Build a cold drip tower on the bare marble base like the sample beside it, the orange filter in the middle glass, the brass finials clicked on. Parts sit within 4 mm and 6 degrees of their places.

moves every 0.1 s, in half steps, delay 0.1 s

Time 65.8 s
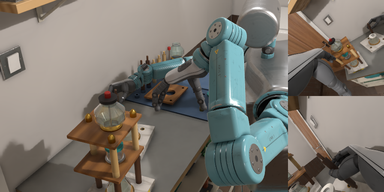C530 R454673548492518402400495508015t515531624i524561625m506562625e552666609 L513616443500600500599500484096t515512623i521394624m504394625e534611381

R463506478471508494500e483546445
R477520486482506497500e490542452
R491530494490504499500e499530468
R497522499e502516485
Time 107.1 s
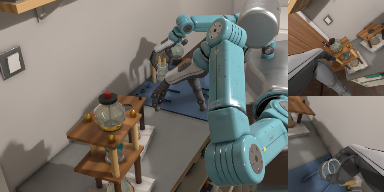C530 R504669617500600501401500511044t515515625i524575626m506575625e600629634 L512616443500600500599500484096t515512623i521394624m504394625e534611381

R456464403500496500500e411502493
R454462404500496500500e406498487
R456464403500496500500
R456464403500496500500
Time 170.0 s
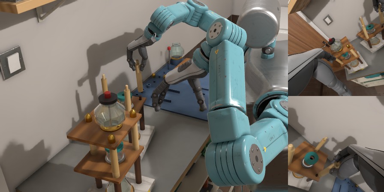C530 R481637550499600500413499550012t515534624i524561625m506561625e539603601 L512616443500600500599500484096t515512623i521394624m504394625e534611381

R503508501
R501510502499500503500
R500514500
R500516500
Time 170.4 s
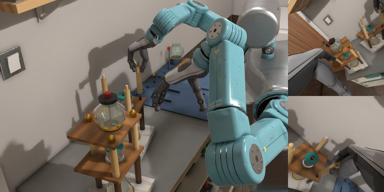C530 R482640550496600500413497550012t515534624i524561625m506561625e540604602 L512616443500600500599500484096t515512623i521394624m504394625e534611381

R500516500
R500514500
R500514500
R500516500
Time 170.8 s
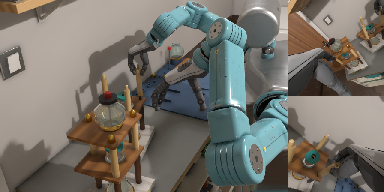C530 R481643550496600500413497550012t515534624i524561625m506561625e539606602 L512616443500600500599500484096t515512623i521394624m504394625e534611381

R500516500
R500516500
R500514500
R500512500
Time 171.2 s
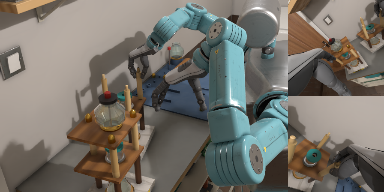C530 R482646550496600500413497550012t515534624i524561625m506561625e539607603 L512616443500600500599500484096t515512623i521394624m504394625e534611381

hold
R500502500
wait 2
Rt501512497i499493498m500495498
Rt499500500i500499500m500499500
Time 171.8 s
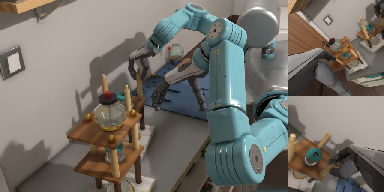C530 R481647550496600500413497550012t515534624i524561625m506561625e539608603 L512616443500600500599500484096t515512623i521394624m504394625e534611381

Rt500499500i500501500m500501500
Rt500499500i500502500m500502500
Rt500499500i500502500m500503500
Rt500498500i500503500m500503500
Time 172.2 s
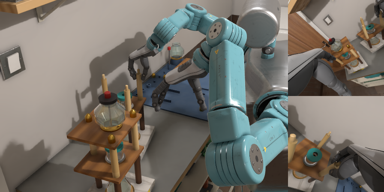C530 R481647550496600500413497550016t514532625i524563626m506563625e539608603 L512616443500600500599500484096t515512623i521394624m504394625e534611381

Rt501491500i499507500m500508500
Rt501492500m500506500
Ri500504500m501503501
Rt500498500
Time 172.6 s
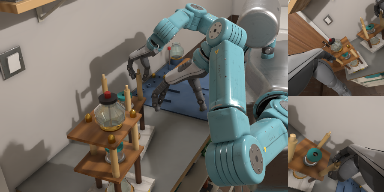C530 R481647550496600500413497550030t515525625i523570626m506570625e539608603 L512616443500600500599500484096t515512623i521394624m504394625e534611381

Rm501500500
hold
R500490500
R500470500
R500450500t500496500i500504500m500505500e506470491
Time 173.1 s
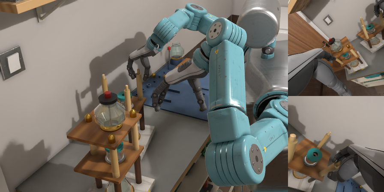C530 R481646550496600500413497550032t515523625i524570626m507570625e539608603 L512616443500600500599500484096t515512623i521394624m504394625e534611381

R500436500t500492500i500508500m500508500
R510442517
R529466548
R544498576
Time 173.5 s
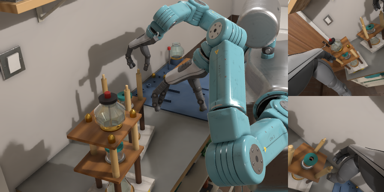C530 R482635551496600500413497550044t515517625i524577626m507577625e541602602 L512616443500600500599500484096t515512623i521394624m504394625e534611381

R550524587
R551538588502500499500
R551542588e579536569
R551540588e587536562
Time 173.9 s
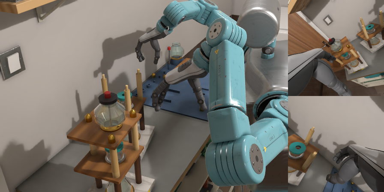C530 R492638569496600500413497550047t515516625i524578626m507578625e554607617 L512616443500600500599500484096t515512623i521394624m504394625e534611381

R552540590e593544558
R552542590501500497500e597546549
R551542588
R551542588
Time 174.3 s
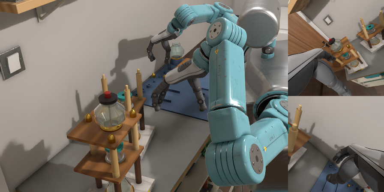C530 R505648590497600500413497550047t515516625i524578626m507578625e579619632 L513616443500600500599500484096t515512623i521394624m504394625e534611380

R551542588
R551540588
R551540588
R549542589
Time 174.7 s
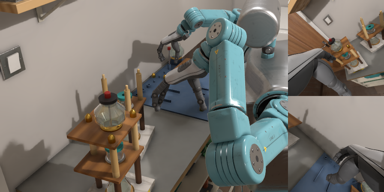C530 R516657609497600500413498550047t515516625i524578626m507578625e603628634 L513616443500600500599500484096t515512623i521394624m504394625e534611380

R550542591499500498500e592532486
R552540590e585530482
R551540588e575528478
R551540588502502499500e567522476
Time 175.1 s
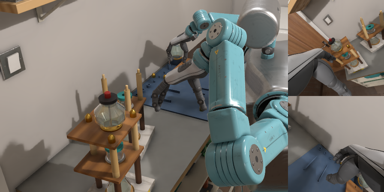C530 R525665626498600499413499549047t515516625i524578626m507578625e617633631 L512616443500600500599500484096t515512623i521394624m504394625e534611381

R551542588e556518476
R551542588e547514477
R551542588e537510480
R551542588e527508483
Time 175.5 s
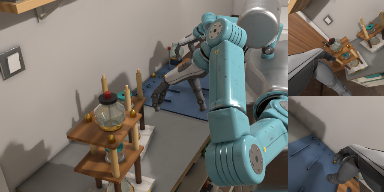C530 R538675648499600500413499550047t515516625i524578626m507578625e632638625 L512616443500600500599500484096t515512623i521394624m504394625e534611381

R551540588502500499500e519508489
R551540588e512508493
R551540588e505506497
R554542589e497506502
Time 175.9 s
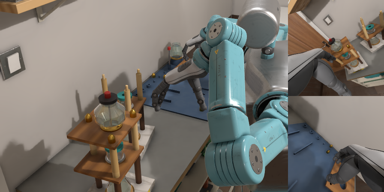C530 R547682665499600500413499550047t515516625i524578626m507578625e635639623 L512616443500600500599500484096t515512623i521394624m504394625e534611381

R551542588501500497500e485506507
R546544584e478508511
R544548576e475508513
R534550557e477508512
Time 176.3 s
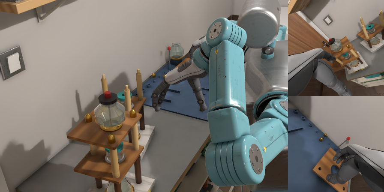C530 R558692683500600499413500550047t515516625i524578626m507578625e632640624 L512616443500600500599500484096t515512623i521394624m504394625e534611381

R518544529e484512508
R504530511e492506502
R502514503e497502502
hold
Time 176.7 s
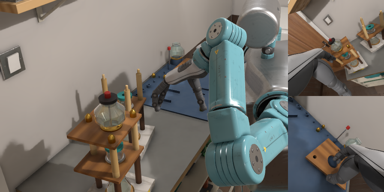C530 R563701691500600500413500550047t515516625i524578626m507578625e629642626 L512616443500600500599500484096t515512623i521394624m504394625e534611381

hold
hold
R499516498t500507500i500494500m500495500
R501532497
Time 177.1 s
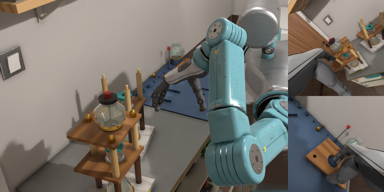C530 R563702691500600500413500550045t515517625i524577626m507577625e629642626 L512616443500600500599500484096t515512623i521394624m504394625e534611381

R501534497t500507500i500494500m500495500
R499528498t500505500i500493500m500495500
R500516500t500505500i500493500m500495500
Rt500505500i500493500m500495500
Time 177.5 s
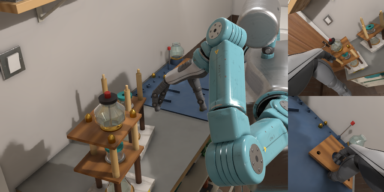C530 R563708691500600500413500550031t515524625i524569626m507571625e628643626 L512616443500600500599500484096t515512623i521394624m504394625e534611381

R500500500t500501500i500498500m500495500
Rm500495500
Rt500506499i499495499m500499500
Rt501515497i499491498m499497498
Rt502522494i498489497m499493497
Rt502523493i498488496m499491496
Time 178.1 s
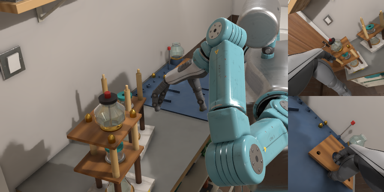C530 R563708691500600500413500550026t515525625i524566626m506567625e628643626 L512616443500600500599500484096t515512623i521394624m504394625e534611381

R500498500i498487496
R503482498
R508464498
R513444494
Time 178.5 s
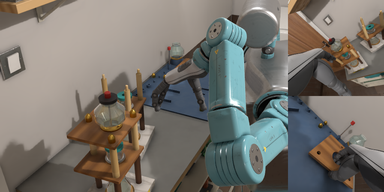C530 R564706691500600500413500550025t514526625i524566626m506567625e629643625 L512616443500600500599500484096t515512623i521394624m504394625e534611381

R515430491
R507412484e525492487
R492400475
R476400461500498500500
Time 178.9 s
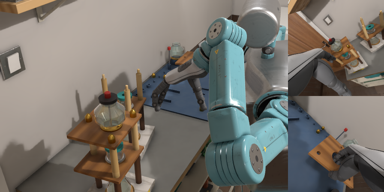C530 R566693689500600500413500550025t514526624i524566626m506567625e633641624 L513616443500600500599500484096t515512623i521394624m504394625e534611381

R466410443500496500500
R459424429
R454436420500496500500
R451446415e498494501
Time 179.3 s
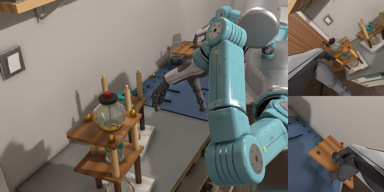C530 R558672675501600501413500549025t514526624i524566626m506567625e636636623 L512616443500600500599500484096t515512623i521394624m504394625e534611381

R446454411498496501500e488500507
R445460409497496499500
R447464408497496499500
R448466405500496500500
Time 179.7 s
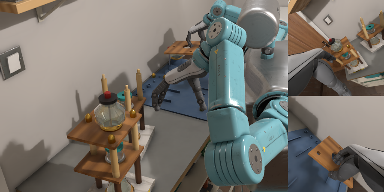C530 R548663658501600500411501546025t514526624i524566626m506567625e634635624 L512616443500600500599500484096t515512623i521394624m504394625e534611381

R446466406500494500500
R446466406
R446466406498496501500
R446466406497496499500
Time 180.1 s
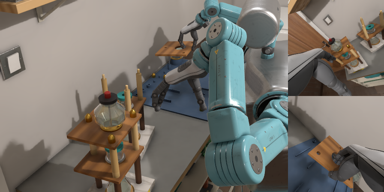C530 R537656638502600500410502544025t514526624i524566626m506567625e626632628 L512616443500600500599500484096t515512623i521394624m504394625e534611381

R447466408497496499500
R447466408500496500500
R446464406500496500500
R446464406498496501500
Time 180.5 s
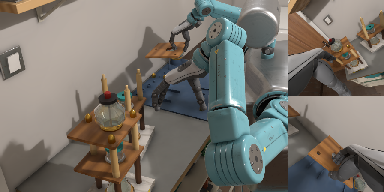C530 R525649618503600500409503541025t514526624i524566626m506567625e610628633 L512616443500600500599500484096t515512623i521394624m504394625e534611381

R446466406498494501500e392470500 Le500502500
R446466406500494500500e391464489
R446464406500496500500e389460478
R446466406499496498500
